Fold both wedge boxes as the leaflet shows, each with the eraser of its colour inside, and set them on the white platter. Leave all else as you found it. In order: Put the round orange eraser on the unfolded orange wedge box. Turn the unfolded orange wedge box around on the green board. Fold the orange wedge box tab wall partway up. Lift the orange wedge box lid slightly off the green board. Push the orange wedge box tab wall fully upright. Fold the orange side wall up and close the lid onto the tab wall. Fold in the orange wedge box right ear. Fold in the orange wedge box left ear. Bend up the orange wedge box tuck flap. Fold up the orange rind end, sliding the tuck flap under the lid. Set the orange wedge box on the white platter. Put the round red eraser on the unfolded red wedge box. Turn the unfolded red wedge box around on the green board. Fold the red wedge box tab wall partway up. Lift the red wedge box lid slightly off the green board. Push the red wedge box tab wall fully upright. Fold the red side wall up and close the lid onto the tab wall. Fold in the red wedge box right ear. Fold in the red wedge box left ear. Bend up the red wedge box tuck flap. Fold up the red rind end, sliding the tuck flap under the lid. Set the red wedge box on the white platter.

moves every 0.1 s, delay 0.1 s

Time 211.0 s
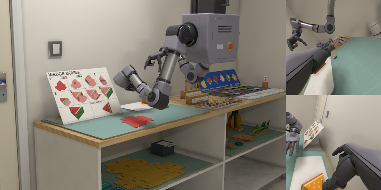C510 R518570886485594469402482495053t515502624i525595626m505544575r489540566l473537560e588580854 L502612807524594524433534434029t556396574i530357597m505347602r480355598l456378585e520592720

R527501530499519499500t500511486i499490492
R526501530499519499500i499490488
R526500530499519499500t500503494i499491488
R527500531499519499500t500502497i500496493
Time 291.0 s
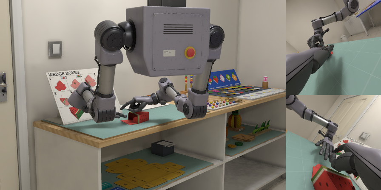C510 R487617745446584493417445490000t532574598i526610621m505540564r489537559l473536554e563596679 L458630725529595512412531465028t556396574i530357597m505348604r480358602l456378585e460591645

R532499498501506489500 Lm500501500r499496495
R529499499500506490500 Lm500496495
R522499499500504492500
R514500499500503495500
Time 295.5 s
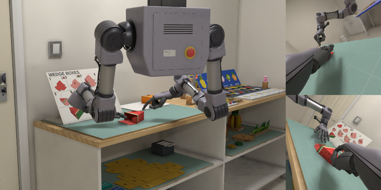C510 R516616752467594505406467512000t532578595i526610621m505541564r489537559l473536554e586595677 L458630725529595512412531465027t556396574i530357597m505350606r480359602l456378585e460591645

R478502488500487503500
R482501490500489502500
R488501493500493501500
R494500496500497501500
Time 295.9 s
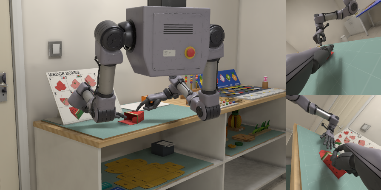C510 R508617747463593499407463496000t532578595i526610621m505541564r489537559l473536554e577596678 L458630725529595512412531465027t556396574i530357597m505350606r480359602l456378585e460591645

hold
R500500500
hold
R499501501 L499500501
R497501503 L497500502 B498500499
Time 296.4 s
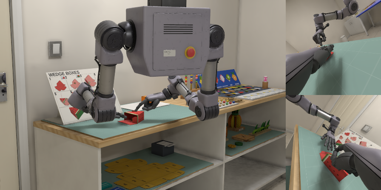C510 R507617746463593498407463494000t532578595i526610621m505541564r489537559l473536554e575596678 L458630725529595512412531465027t556396574i530357597m505350606r480358602l456378585e460591645

R494500505500499500500 L495500504 B494500497
R491500507 L492500505500499500500 B491499495
R489500509500498500500 L490500506r500497496 B488499493
R488500510 L489500507500498501500 B487499492
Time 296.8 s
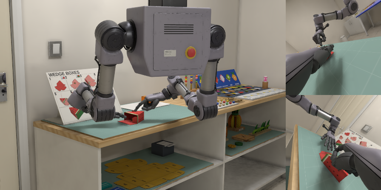C510 R506617747463593498407463494000t532578595i526610621m505541564r489537559l473536554e574596678 L457630725529595512412531465028t556396574i530357597m505350606r480358602l456378585e459591645

R488499511500499500500 L488500508 B486499492
R488500509500499500500 L489500507500499500500 B487499493
R490500508 L491500506500499500500 B489499494
R492499507500499500500 L493500505500499500500 B492499495
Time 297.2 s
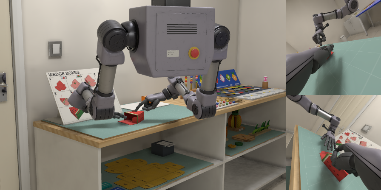C510 R506617746463593498407463494000t532578595i526610621m505541564r489537559l473536554e571594676 L458630725529595511412531465028t556396574i530357597m505350606r480358602l456378585e459588644

hold
R499500502
hold
hold
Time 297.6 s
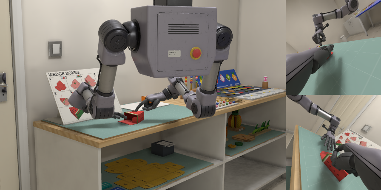C510 R507617747463593498407463494000t532578595i526610621m505541564r489537559l473536554e571593677 L458630725529595511412531465028t556396574i530357597m505350606r480358602l456378585e458588644

L500500500m500501500
Lm500497496
Lm500496495
hold
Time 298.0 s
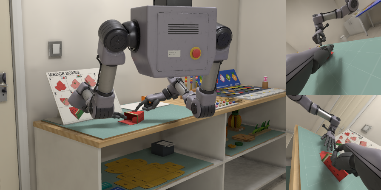C510 R507617747463593498407463494000t532578595i526610621m505541564r489537559l473536554e571593677 L458630725529595511412531465027t556396574i530357597m505351608r480358602l456378585e458588644

hold
R500505502500502500500 L504502503
R501510504500503500500 L508503506500499500500m500501500
R501511503 L511504508m500497496
